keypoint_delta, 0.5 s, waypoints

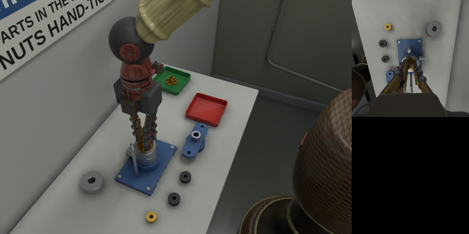R -80 544 436, 0 100 0, -91 0 42, 15. Camera 670, 0 73 68, 100 0 0

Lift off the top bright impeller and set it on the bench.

R498436505496499503504499499
